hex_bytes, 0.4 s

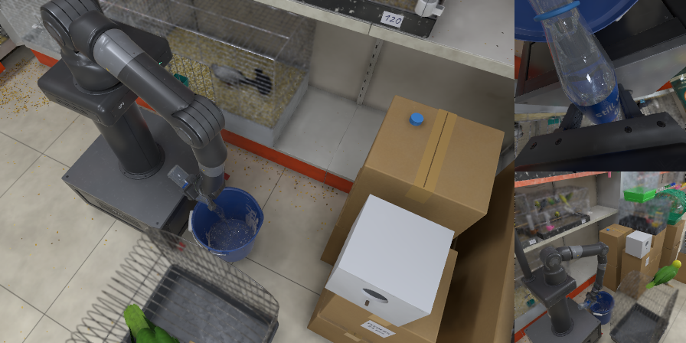R -303 1233 661, -56 71 42, -60 0 -80, 57. Camera 1579, -2 86 50, 100 2 0

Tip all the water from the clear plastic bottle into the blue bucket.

80E8097557FC63D80488A
